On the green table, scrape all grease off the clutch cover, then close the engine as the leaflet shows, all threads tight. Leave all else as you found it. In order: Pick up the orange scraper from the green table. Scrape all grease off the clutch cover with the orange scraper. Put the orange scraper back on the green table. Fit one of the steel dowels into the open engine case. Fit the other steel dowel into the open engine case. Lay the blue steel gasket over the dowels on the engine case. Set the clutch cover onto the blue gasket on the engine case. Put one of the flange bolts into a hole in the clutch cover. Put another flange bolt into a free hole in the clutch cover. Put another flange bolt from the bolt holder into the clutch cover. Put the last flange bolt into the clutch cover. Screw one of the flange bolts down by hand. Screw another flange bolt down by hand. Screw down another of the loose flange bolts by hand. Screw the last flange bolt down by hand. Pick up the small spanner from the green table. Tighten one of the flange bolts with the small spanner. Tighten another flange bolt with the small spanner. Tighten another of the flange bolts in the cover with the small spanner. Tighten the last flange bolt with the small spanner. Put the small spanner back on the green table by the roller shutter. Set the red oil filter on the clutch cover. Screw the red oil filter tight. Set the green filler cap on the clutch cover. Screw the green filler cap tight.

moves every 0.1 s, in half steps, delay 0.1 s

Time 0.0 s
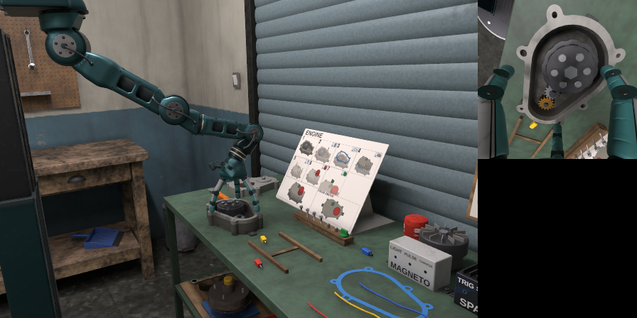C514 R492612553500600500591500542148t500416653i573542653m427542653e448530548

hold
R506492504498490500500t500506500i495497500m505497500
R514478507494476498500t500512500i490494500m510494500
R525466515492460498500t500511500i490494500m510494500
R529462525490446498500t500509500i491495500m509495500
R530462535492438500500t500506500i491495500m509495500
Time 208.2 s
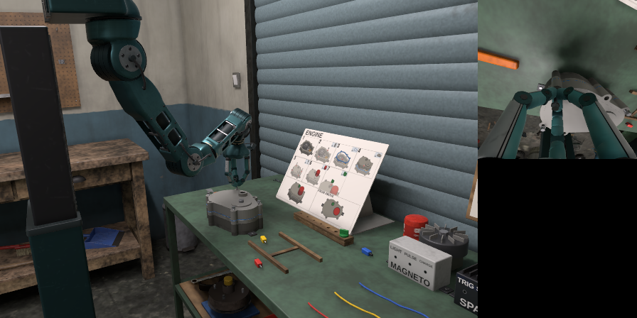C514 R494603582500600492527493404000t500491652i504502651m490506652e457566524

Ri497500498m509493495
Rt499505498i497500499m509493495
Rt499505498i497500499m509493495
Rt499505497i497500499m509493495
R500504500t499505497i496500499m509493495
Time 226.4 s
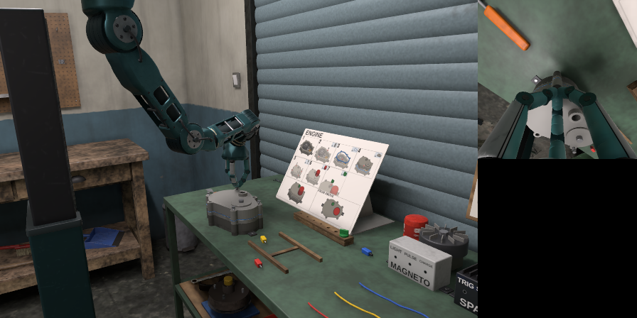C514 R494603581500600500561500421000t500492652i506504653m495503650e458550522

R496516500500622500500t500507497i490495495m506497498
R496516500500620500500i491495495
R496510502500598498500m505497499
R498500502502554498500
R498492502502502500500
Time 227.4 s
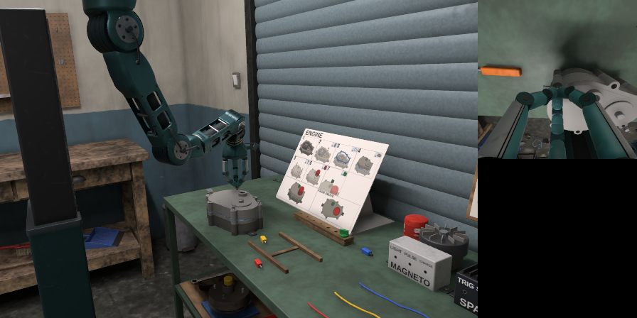C514 R493602581500600499514499401000t500492653i507504653m494503652e451554517

R502500502502380502500t500508496i489494494m508495496
R500500502500380502500
R500502500500396500500t500504498i494496497m503498499
R500512500500440500500m503498498
R500522500500494500500
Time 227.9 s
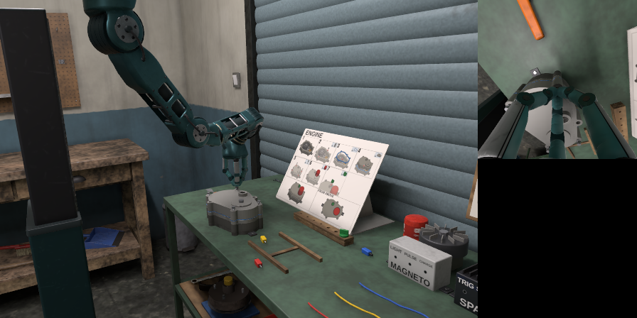C514 R493602581500600500594500465000t500492653i507504654m494503652e463544528

R500520500498556500500i494497496
R500518500498602500500t500510494i487492491m510494494
R500518500498620502500t500514492i482490487m515492491
R500518498500622502500t500515492i481489487m516491491
R498516498500624500500t500515491i480489486m516491490
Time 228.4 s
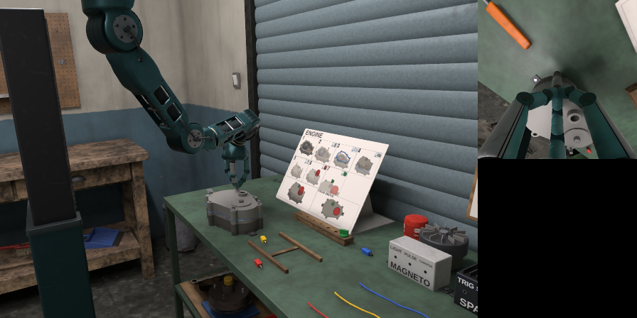C514 R494603582500600500564500423000t500493652i506504653m495503650e458549522

R496516498498622500500t500516491i479488486m517490490
R496516498500620500500t500517491i478487485m518489489
R496514500500608500500t500518490i477487484m519489488
R496502500500564500500t500519489i476486482m520488486
R496492502500512500500t500519488i475486481m521488485
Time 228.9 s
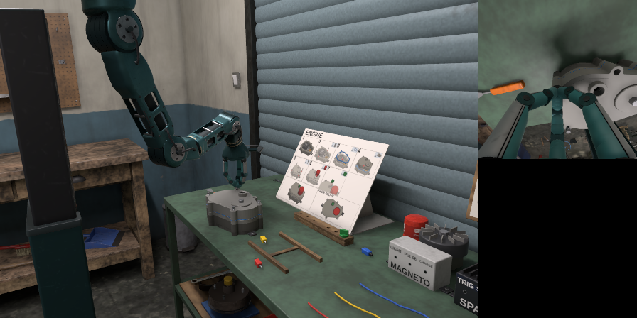C514 R494603581499600500463499407000t500493653i506504653m495503650e446556515

R498492502500454500500t500520488i475485480m522487484
R500496502502410500500t500521487i474485479m523487483
R502498500502388500500t500520488i475486481m522487484
R502498500502382500500t500520487i474485479m523487483
R504498502502380500500t500521487i473485479m524486482
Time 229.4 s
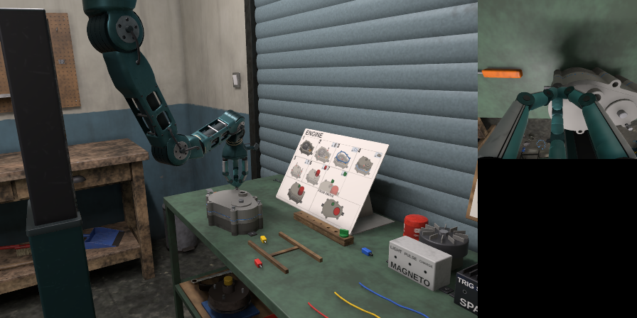C514 R493602581499600499510499400000t500493652i506503653m495503651e450554517

R504500502502380502500t500522486i472484477m524486481
R502500502500380502500t500522485i472484476m525485480
R500500502500390502500t500520487i474485479m523487482
R500510500500430502500t500514492i482489487m515491490
R500520500500482500500t500507496i490494493m507496496
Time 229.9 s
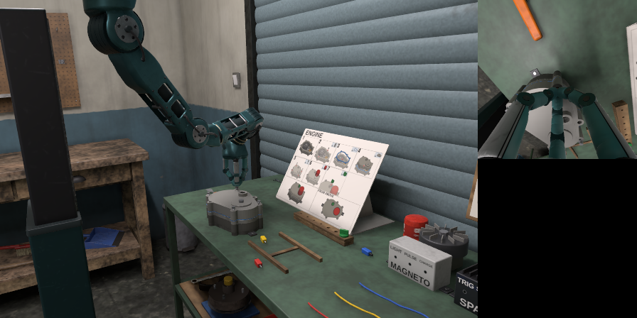C514 R493602581500600500593500463000t500493652i506503653m495503651e463544528

R500518498500546498500t500502498i496498497m501499499
R500518498498596500500t500507496i490494494m507496497
R500516498498618502500t500506497i492495495m505497499
R498516498498622500500i491495495
R498516498498622500500
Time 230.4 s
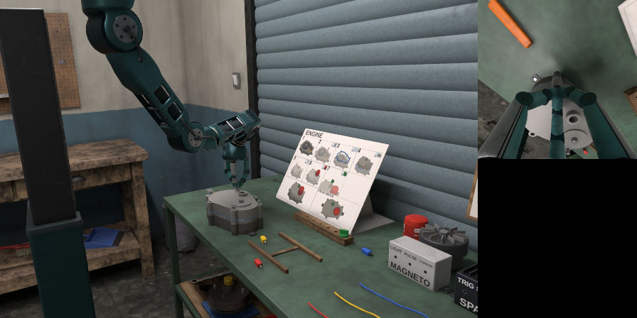C514 R494603581500600500567500426000t500492652i507504653m495503650e459549523

R498516498500622500500t500507497
R498516500500620500500
R498514500500614500500i490494495m505497499
R498504500502574498500
R498494502502524498500
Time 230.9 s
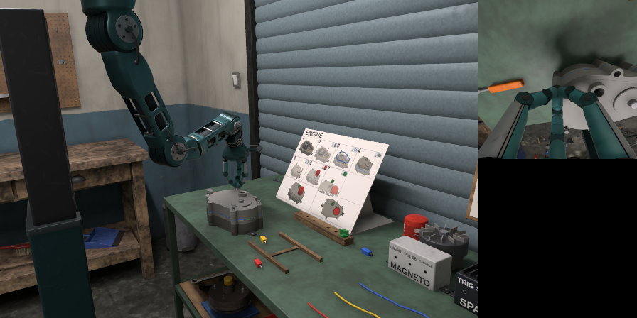C514 R494603581499600499466499406000t500492653i507504653m496503650e447556515

R498492502500466500500
R500494500500416500500t500508496m507496496
R500498498502390500500t500509496i489493493m508495496
R502498500502382500500t500510495i488493492m509495495
R502498502502380500500t500510495i487492492m510494494
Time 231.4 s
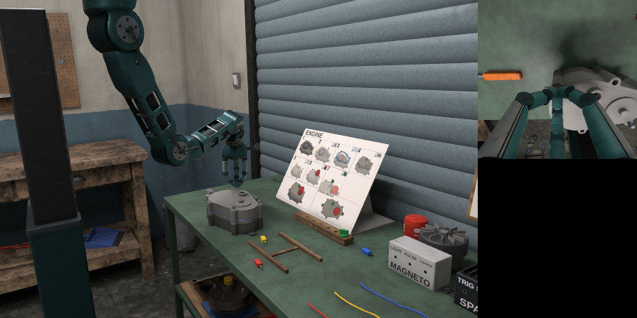C514 R493602581500600499505499400000t500492653i507504654m495503651e450555516

R504498504500380502500t500511494i486492491m511493493
R502500504500380502500t500512494i485491490m512493493
R502500502500384502500t500507496i490494494m507496496
R500508500500422502500t500504498i494497497m503498499
R498518500
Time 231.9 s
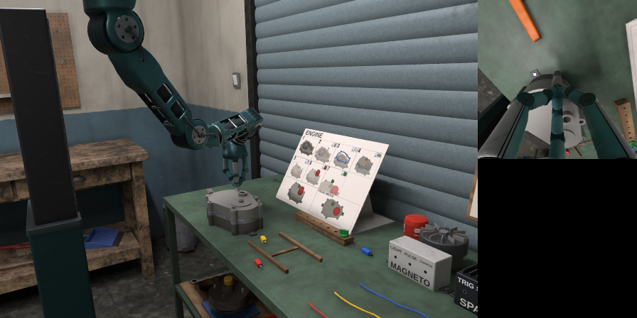C514 R493602581500600500592500460000t500492653i507504653m495503651e463545528

R500520498500534500500t500504498m503499499
R500518498498588498500t500507496i491495494m505497497
R498518500498614500500
R498518500500622502500m505497498
R498516500500624500500
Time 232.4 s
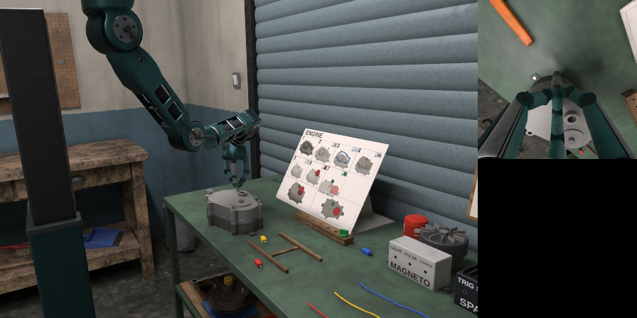C514 R494603581500600499571499429000t500492653i507504653m495503650e459549523

R498516500500622500500t500507497i490494495
R496516500500620500500
R496516500500616500500
R498516502502584500500
R498516502502538498500
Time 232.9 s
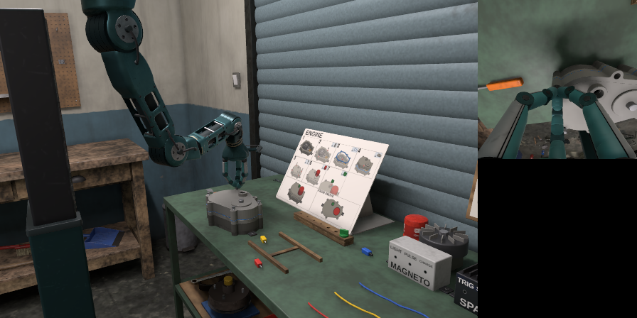C514 R494603581499600499469499405000t500492653i507504653m495503650e447556515

hold
hold
R498504502
R498492502498494502500
R498492502498454502500
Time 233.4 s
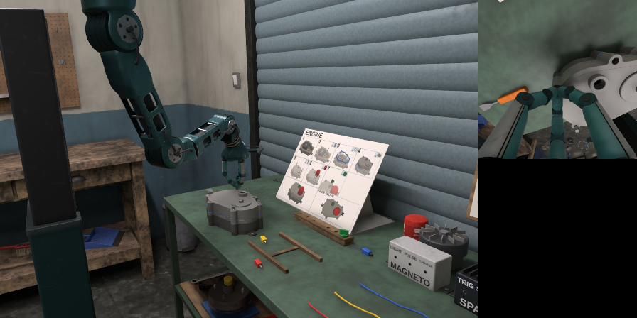C514 R493603581500600500455500411000t500492653i507504654m495503651e445556515

R500494502502412500500t500508496m507496497
R502496500502390500500t500509496i489493493m509495496
R502498500502382500500t500507496i490494494m507496497
R502500502502380502500t500508496i489494494m508496496
R502500502502380502500t500509496i488493493m509495495
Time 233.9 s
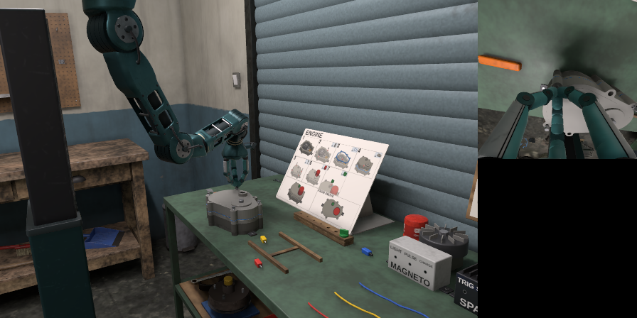C514 R493602581500600499529499404000t500492653i507504654m495503652e453553518

R502500502500380502500t500510495i487493492m510494494
R502500502500386500500t500508496i489494493m508495496
R500510500500426500500t500504497i494496496m503498498
R500520500500476502500
R500520500498540500500
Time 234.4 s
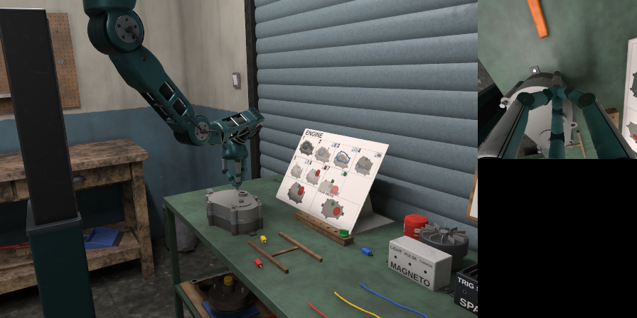C514 R493603581500600500596500471000t500492653i507504654m495503651e464544529

R500518500498592500500t500507497i491495495m505497498
R500518500498616500500
R500518500500622500500
R498518498500624500500t500507497i490494495m506497499
R498518498500622500500
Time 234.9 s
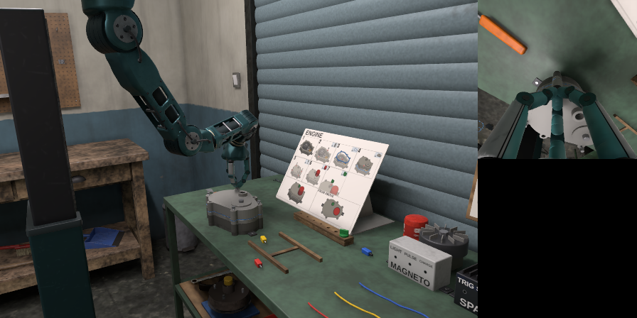C514 R494603581500600499551499414000t500492653i507504653m495503650e456551521

R498518500500620500500
R498516500500616500500m506497498
R498508502500578500500
R498496502
R498492502500470500500
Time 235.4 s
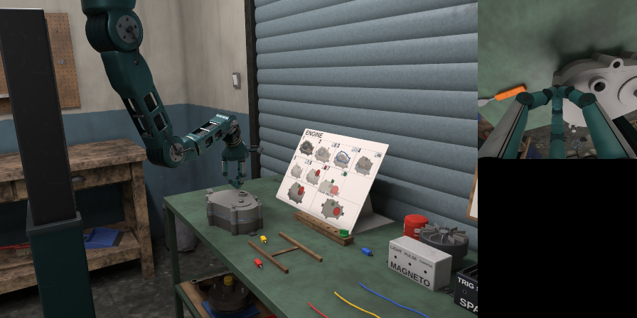C514 R493603581499600499457499409000t500492653i507504654m495503651e446556515

R500494500502420500500t500508496i490494493
R502496500502392500500t500509496i489493493m508495496
R502498500502382500500t500510495i488493492m509495495
R502498502502380500500i487492492m510494494
R504500502502380500500t500511494i486492491m511493493
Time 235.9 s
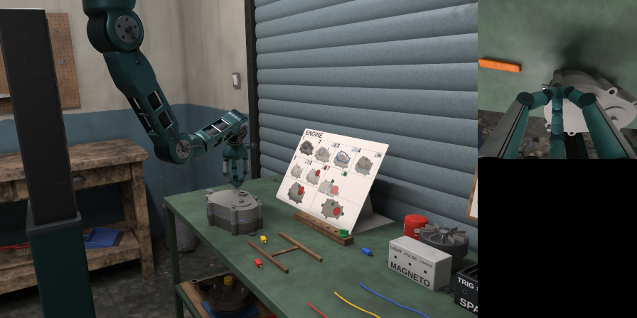C514 R493602581500600499525499403000t500492653i507504654m495503652e452553518

R502500502502380502500t500512494i485491490m512493493
R500500502500382502500
R500506500500416502500t500504497i493496496m504498498
R500520500t500503498i494497497m503498499
R500520500498528500500
